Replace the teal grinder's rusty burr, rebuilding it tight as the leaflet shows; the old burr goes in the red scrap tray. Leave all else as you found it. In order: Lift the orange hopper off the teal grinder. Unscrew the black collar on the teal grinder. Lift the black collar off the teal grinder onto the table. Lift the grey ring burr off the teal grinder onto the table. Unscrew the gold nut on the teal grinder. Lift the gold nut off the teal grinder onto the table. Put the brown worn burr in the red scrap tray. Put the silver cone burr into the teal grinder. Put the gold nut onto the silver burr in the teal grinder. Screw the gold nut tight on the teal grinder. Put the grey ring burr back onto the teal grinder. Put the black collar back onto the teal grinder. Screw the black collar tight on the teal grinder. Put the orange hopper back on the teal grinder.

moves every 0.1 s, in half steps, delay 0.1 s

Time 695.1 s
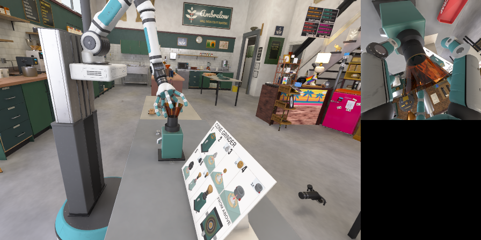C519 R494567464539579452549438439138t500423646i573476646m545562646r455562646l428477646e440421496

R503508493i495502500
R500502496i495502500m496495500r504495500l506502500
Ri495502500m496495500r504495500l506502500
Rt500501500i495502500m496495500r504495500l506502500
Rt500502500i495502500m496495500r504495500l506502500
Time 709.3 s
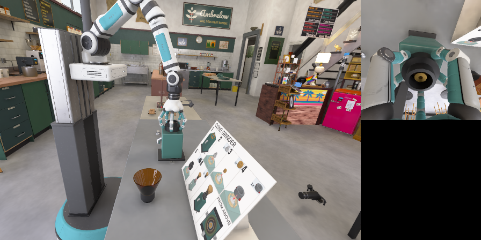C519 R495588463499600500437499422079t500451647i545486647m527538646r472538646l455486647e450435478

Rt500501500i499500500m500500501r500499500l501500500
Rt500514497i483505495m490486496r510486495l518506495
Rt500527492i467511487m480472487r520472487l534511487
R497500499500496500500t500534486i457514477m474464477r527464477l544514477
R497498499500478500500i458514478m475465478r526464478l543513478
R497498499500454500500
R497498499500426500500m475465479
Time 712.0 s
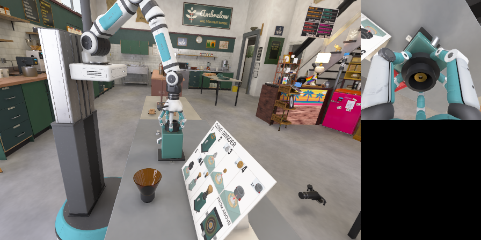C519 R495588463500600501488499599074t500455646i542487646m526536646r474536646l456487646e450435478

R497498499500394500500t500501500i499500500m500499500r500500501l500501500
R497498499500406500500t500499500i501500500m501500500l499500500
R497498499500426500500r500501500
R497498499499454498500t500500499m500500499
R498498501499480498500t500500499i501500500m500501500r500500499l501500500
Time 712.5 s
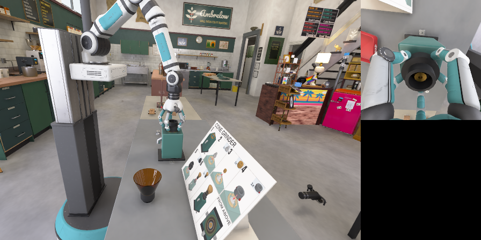C519 R495588463500600500419499558078t500452646i545486646m527538646r472538646l454486646e450435478

Rt500496500i504498500m503504500r498503500l496499500
Rt500492500i508497500m506507500r495507500l493497500
Rm505506500
Rt500496500r497504500l496498500
R499500498500502500500i502499500l499499500
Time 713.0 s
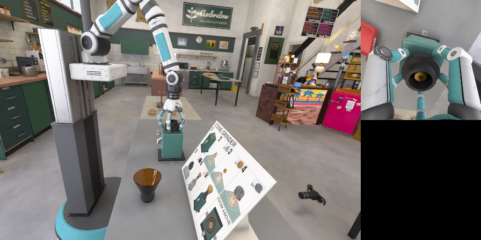C519 R495588463500600500416500554093t500445646i552484646m532544646r468544646l448483646e450434478

R499500498500520500500t500501501m500500501
R497498499500542500500
R497498499500568500500
R497498499500590500500
R498498501500602500500
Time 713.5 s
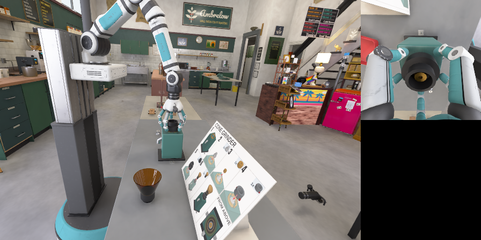C519 R495588463500600500443500582094t500445647i552483646m532545647r468544646l448483646e450435478

R498498501500604500500
R499498498500604500500
R499498498500604500500
R497498499500604500500
R498500501500604500500
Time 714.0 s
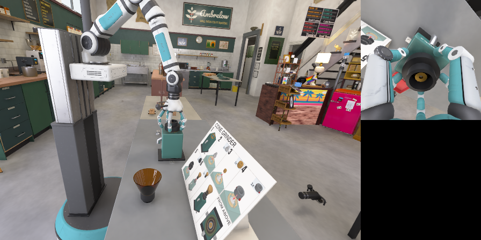C519 R495588463500600500537500593094t500445647i552483646m532544647r468544646l448483646e450435478

R498500501500604500500
R497498499500604500500
R497498499499604498500
R499498498499604498500
R498498501502604499500
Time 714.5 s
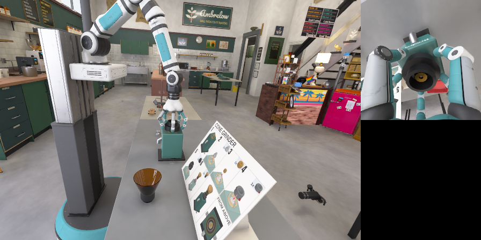C519 R494588463500600499598500520094t500445647i552483646m532544647r468544646l448483646e450435478

R498498501502604499500
R497498499500604500500
R497498499500604500500
R499498498500604500500
R499498498500604500500
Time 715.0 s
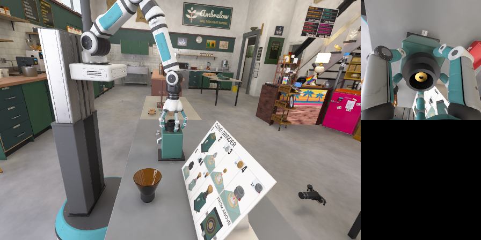C519 R494588463500600500571500430094t500445647i552483646m532544647r468544646l448483646e450435478

R498500501500604500500
R498500501500604500500
R497498499500604500500
R497498499499604498500
R497498499499604498500
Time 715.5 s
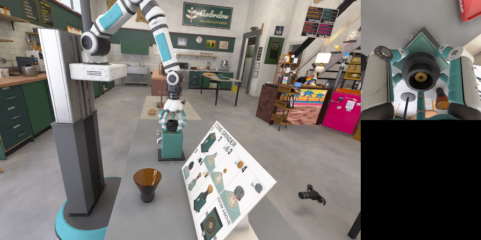C519 R495588463499600500480500402094t500445647i552483646m532544647r468544646l448483646e450435478

R498498501502602499500
R500498500502604499500
R499498498500604500500t500504500i496501501m498497500r502497501l504501501
R497498499500604500500t500505500m497496500r503496501
R497498499500592500500t500505500i495501500m497496500r503496500l505502500
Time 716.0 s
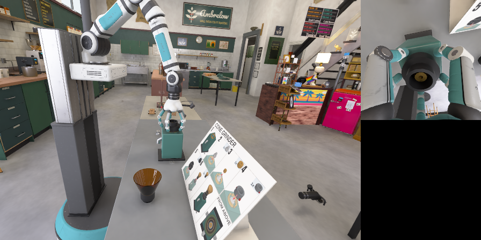C519 R495588463500600500408500462091t500447647i551483647m531543647r468544647l449483647e450435478

R497498499500572500500t500505500i495502500m497496500r503496500l505502500
Rt500505500i495502500m497496500r503496500l505502500
R498500501500486500500t500505500i495502500m497495500r503496500l505502500
R498498501500444500500t500500499i495502500m497495500r503496500l505502500
R497498499500414500500t500504499i494502499m496495499r503495499l506502499
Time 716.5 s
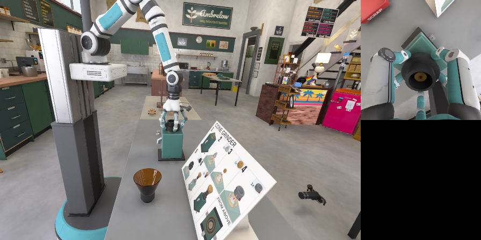C519 R495588463500600500400500491078t500453647i545486647m528539647r472538647l455485647e450435478

R497500499500400500500t500514496i481506494m488484494r511484494l518506494
R498498501500396500500t500524493i470510488m482474488r518475489l530510488
R498498501500396500500t500526491i466511486m480471486r521472486l534512486
R497498499500396500500
R497496499500396500500l532511487
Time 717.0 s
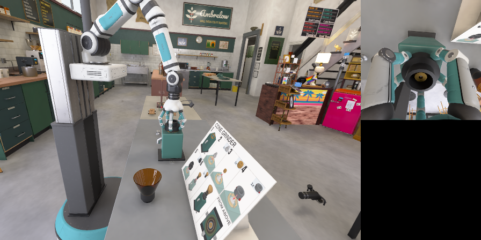C519 R495588463500600500449500414074t500455646i544486646m526537646r473536646l457486646e450435478

R497496499500396500500m480471486r520473487
R497498499500396500500l532510487
R497498499500396500500
R497496499500396500500
R497498499500396500500
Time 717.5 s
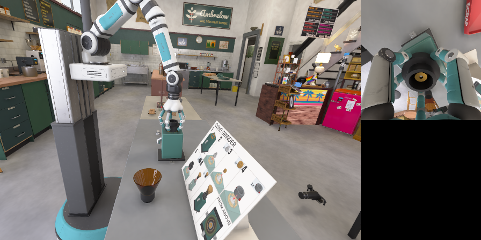C519 R495588463500600500543500410074t500455646i544486646m526537646r474537646l457486646e450434478

R497498499500396500500
R497498499500396500500
R497498499500396500500
R497498499500396500500
R497498499500396500500
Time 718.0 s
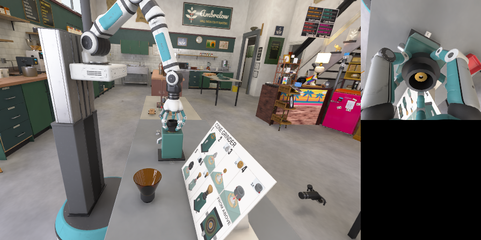C519 R495588463500600500599500486074t500455646i544486646m526537646r474537646l457486646e450434478

R497498499500396500500
R497498499500394500500
R497498499500394500500
R497498499500396500500
R497498499500396500500t500524492m481470486
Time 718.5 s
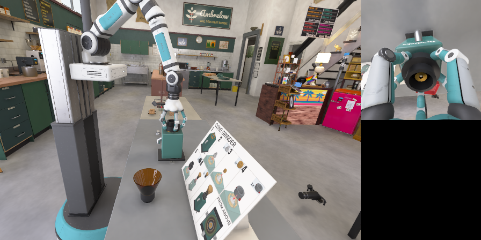C519 R495588463500600500566500575074t500455646i543486646m526537646r473537646l457486646e450434478

R497498499500396500500
R497498499500396500500
R497498499500396500500
R497498499500396500500t500515496i479506494m488481493r513483494l520506494
R497498499500396500500t500503499i496501499m498497499r502497499l504501499
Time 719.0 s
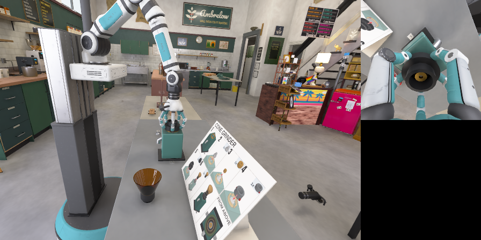C519 R495588463500600501474499597074t500455646i543486646m526537646r473537646l457486646e450434478

R497498499500402500500t500499500i501500500m500501500r500501500l499500500
R497498499500420500500
R497498499500444500500t500499500m501500500r500501500
R497498499500472500500i501500500m501500500l500501500
Rt500497500i504499500m503503500r498503500l497499500
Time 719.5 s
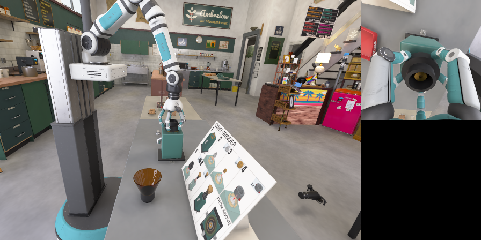C519 R495587463499600500417499555079t500452646i545486646m527539647r472538646l455485646e450434478

Rt500492500i508497500m506506500r496507500l492498500
Rt500492500i506497500m505505500l491497500
Rt500495500i504498500m503503500r497504500l495498500
Rt500499500r499501500
R500498500499512498500l501500500
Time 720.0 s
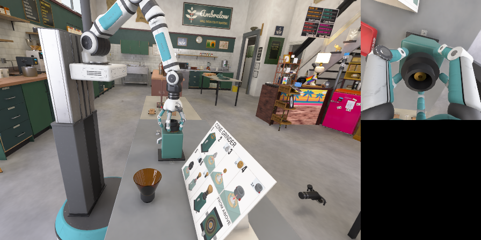C519 R494587463499600500416499554094t500444646i552483646m532544647r468545646l447483646e450434478

R500498500499534498500
R497498499500560500500
R497498499500584500500
R497498499500600500500
R498498501500604500500
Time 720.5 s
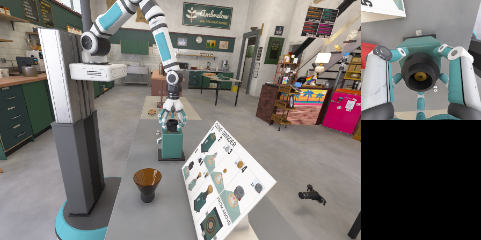C519 R494587463500600500455500589094t500445646i552483646m532544647r468545646l448483646e450434478

R500498500500604500500
R500498500500604500500
R497500499500604500500
R497500499500604500500
R497498499499604498500
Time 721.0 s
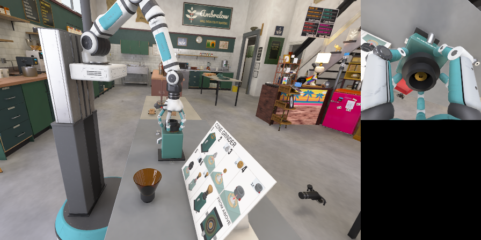C519 R495587463500600500549500587094t500445646i552483646m532544647r468545646l448483646e450434478

R497498499499604498500
R498498501502604499500
R498498501502604499500
R499498498500604500500
R497498499500604500500
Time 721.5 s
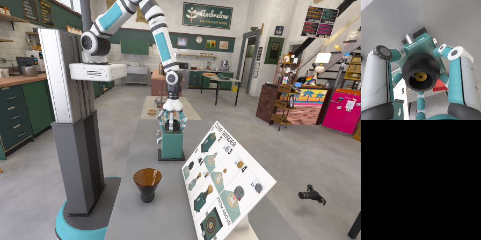C519 R495587463501600500600499507094t500445646i552483646m532544647r468545646l448483646e450434478

R497498499500604500500
R497498499500604500500
R500498500500604500500
R500500500502604499500
R497500499502604499500
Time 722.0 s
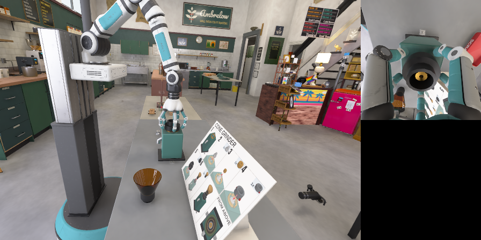C519 R495587463500600500561500421094t500445646i552483646m532544647r468545646l448483646e450434478

R497498499500604500500
R497498499500604500500
R498498501500604500500
R497498499500604500500
R499498498500604500500
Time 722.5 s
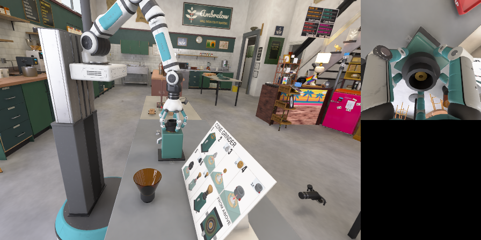C519 R494587463500600500467500406094t500445646i552483646m532544647r468545646l448483646e450434478

R499498498500604500500
R498498501500604500500t500503500i497501500m498498500r501498500l503501500
R498498501499604498500t500505500i495502500m497496500r503496500l505502500
R498498501499596498500
R497498499500578500500t500505500i495502500m497496500r503496500l505502500
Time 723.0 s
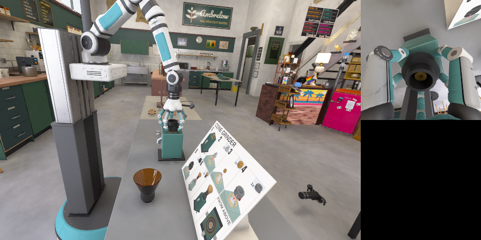C519 R495587463500600500403500474088t500448646i549484646m530542647r469542646l451484647e450434478

R497498499500548500500t500504500i495501500m497496500r503496500l505502500
R499500498500500500500t500504500i495501500m497496500r503496500l505502500
R500498500500456500500t500504500i495501500m497496500r503496500l501500500
R497498499500422500500t500499500i500500501m497496500r500500501
R497498499500404500500t500506499i491503498m494492498r506492498l510503498
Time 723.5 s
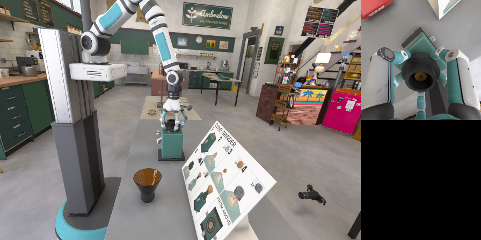C519 R495587463500600500402500480078t500453646i544486647m527538647r472538647l454485647e450434478

R497498499500398500500t500516496i478507493m487481493r514481493l523508493
R498498501500396500500t500525492i467511486m481473487r520472487l534512487
R498498501500394500500t500525491i467510486m480472486r520473486l534512486
R497498499500394500500l533511486
R497498499500396500500r519472487l533510487
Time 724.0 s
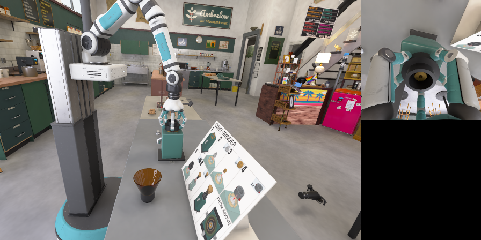C519 R495587463500600500462500408074t500454646i543486646m526536646r474537646l456486646e450434478

R497498499500396500500t500523492r518472487
R497498499500396500500
R497498499500396500500
R497498499500396500500
R497498499500396500500
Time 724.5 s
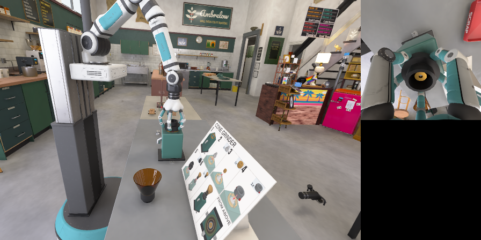C519 R495587463500600500556500417074t500454646i543486646m526536646r474537646l456486646e450434478

R497498499500396500500
R497498499500396500500
R497498499500396500500
R497498499500396500500
R497498499500396500500
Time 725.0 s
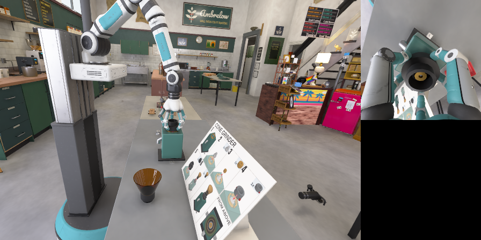C519 R495587463500600500600500500074t500454646i543486646m526536646r474537646l456486646e450434478

R497498499500396500500
R497498499500396500500
R497498499500396500500r518472487l533509487
R497498499500396500500
R497498499500396500500
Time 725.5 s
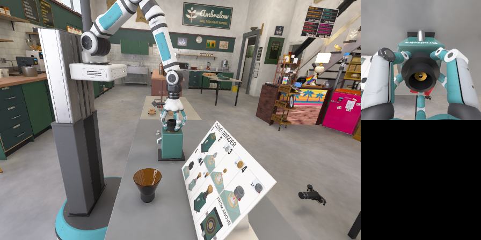C519 R495587463500600500555500583074t500454646i543486646m526536646r474537646l456486646e450434478

R499498498500396500500
R499498498500396500500
R499498498500396500500t500518494i475507491m485479491r514478491l526507491
R499498498500396500500t500506499i491503498m495492498r505492498l509503498
R499498498500398500500t500499500i500500501m500500501r500500501l500500501
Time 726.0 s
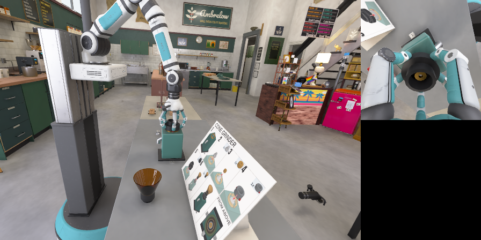C519 R495587463500600500461500592074t500454646i543486646m526536646r474537646l456486646e450434478

R499498498500414500500i501500500m500501500r500501500l499500500
R497498499500436500500t500499500
R497500499500464500500i500500499m500500499r500500499l500500499
Rt500498500i502499500m502501500r499502500l498499500
R498498501500498500500t500493500i507497500m506506500r496506500l494498500
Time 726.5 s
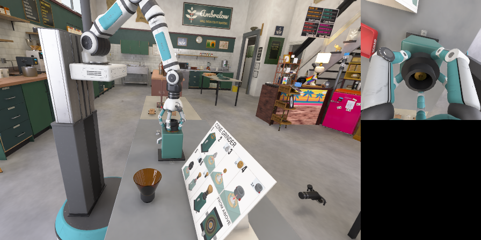C519 R495587463499600500416500554079t500452646i545486646m527538646r472539646l454485646e450434478

Rt500492500i508497500m506507500r495507500l493497500
Rt500495500i506498500m504505500r496504500l495498500
Rl498499500
R497498499500508500500
R497498499500530500500
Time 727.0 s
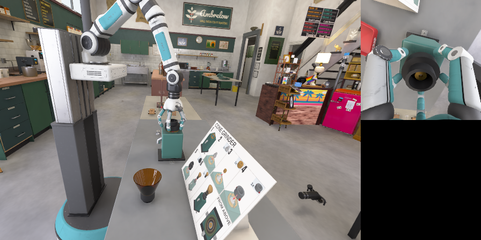C519 R495587463499600500416499555094t500445646i552483646m532544647r467544646l447483646e450434478

R499498498500556500500
R499500498500580500500
R497500499499598498500
R497498499499604498500
R498496501502604499500
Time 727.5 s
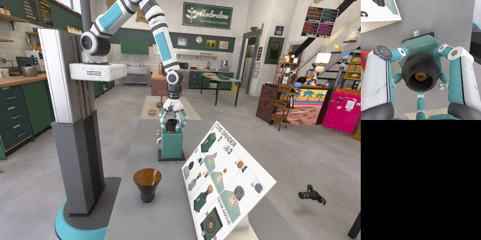C519 R494587463500600500470500595094t500445646i552483646m532544647r467544646l447483646e449434478

R498498501502604499500
R497500499500604500500
R497500499500604500500
R500498500500604500500
R500498500500604500500
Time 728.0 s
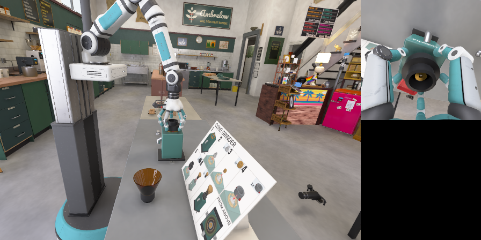C519 R494587463500600500563500578094t500445646i552483646m532544647r467544646l447483646e449434478

R497498499500604500500
R497498499500604500500
R497498499500604500500
R498498501500604500500
R498498501502604499500
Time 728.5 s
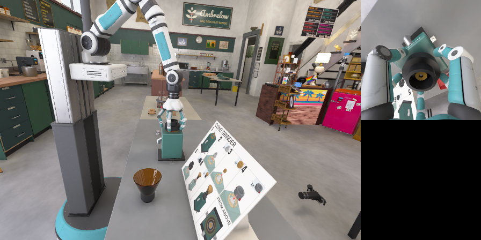C519 R495587463500600500600500491094t500445646i552483646m532544647r467544646l447483646e449434479

R499498498502604499500
R499498498500604500500
R497500499500604500500
R498500501500604500500
R497498499500604500500
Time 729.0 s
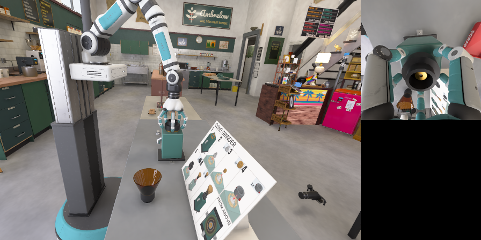C519 R495587463500600500547500412094t500445646i552483646m532544647r467544646l447483646e450434478

R497498499500602500500
R497498499500602500500
R500498500500604500500
R500498500499604498500
R497498499499604498500
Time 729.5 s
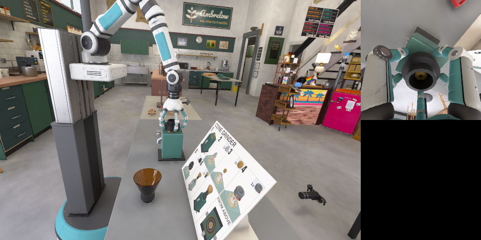C519 R495587463500600500453500412094t500445646i552483646m532544647r467544646l447483646e450434479

R497498499500604500500t500502500i498500500m499498500r502499500l502501500
R497498499500604500500t500505500i495501500m497496500r503496500l505502500
R498498501500600500500r503496500
R498498501500584500500t500505500i495502500m497496500r503496500l505501500
R499498498500558500500t500504500i495502500m497496500r503496500l505501500
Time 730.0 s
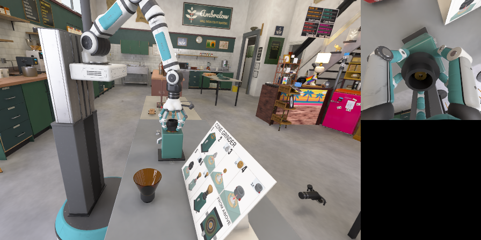C519 R495587463499600500401499487086t500449646i548484646m530541647r470541646l451484646e450434478

R497500499500510500500t500504500i495502500m497496500r503496500l505501500
R497498499500464500500t500504500i495501500m497496500r503496500l504502500
R498498501500426500500t500501500i500499500m497496500r503496500l500501500
R498498501500404500500t500505499i493502498m496494498r504494498l507503498
R497498499500396500500t500514496i480507494m488483494r512484494l520507494
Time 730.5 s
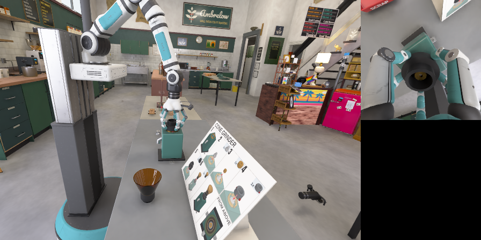C519 R495587463499600500406499466078t500452646i545485647m528538647r472538647l455485647e450434479

R497498499500396500500t500523492i468511487m481473487r519474488l531510488
R498498501500398500500t500525492i466511486m480472486r520473487l533511487
R497498499502398499500t500524492
R497496499502398499500
R497496499500398500500
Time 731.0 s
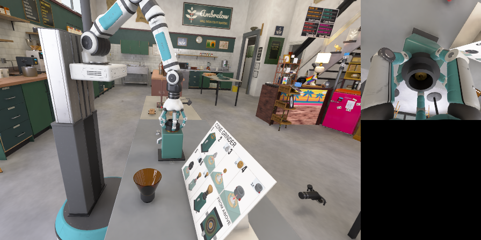C519 R495587463500600500475500403074t500455646i543486646m527537646r474536646l457486646e449434478

R497498499500398500500
R497498499500398500500
R497496499500398500500
R497496499500398500500
R497498499500398500500
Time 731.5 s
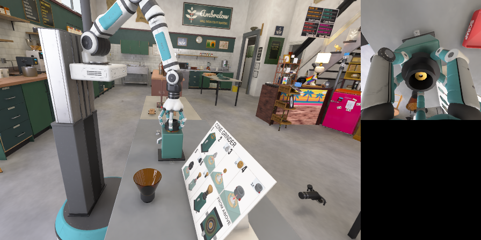C519 R495587463500600500566500425074t500455646i544486646m527537646r474536646l457486646e449434479

R497498499500398500500
R497496499500398500500
R497498499500398500500
R497498499500406500500
R497498499500424500500i467511487m481471487l532509488
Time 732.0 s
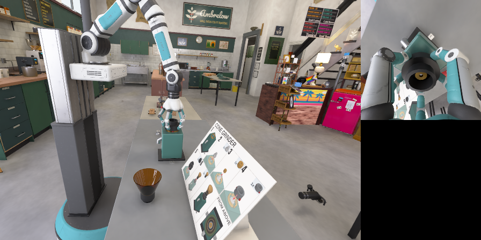C519 R495587463501600500599499510074t500455646i543486646m527537646r474536646l457486646e449434478

R497496499500448500500
R497492499500476500500
R497490499
hold
hold
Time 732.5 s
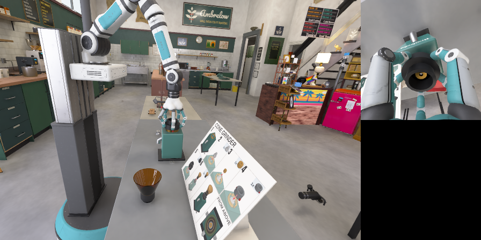C519 R494585463500600500591499541074t500455646i543486646m527537646r474536646l457486646e448433478

hold
R498494501
R498486501
R497472499
R498460501
R503456512500504500500
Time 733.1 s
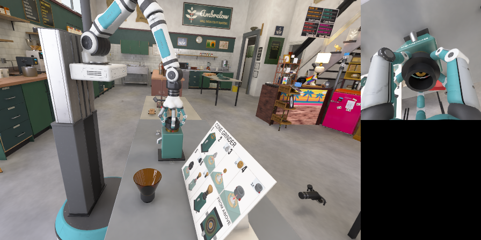C519 R494581463500600500591499541074t500455646i543486646m527537646r474536646l457486646e446429480

R510460529500508500500
R518474552500516500500
R524490572500524500500
R529510583501528502500i468512486l532508487
R531528586501528502500
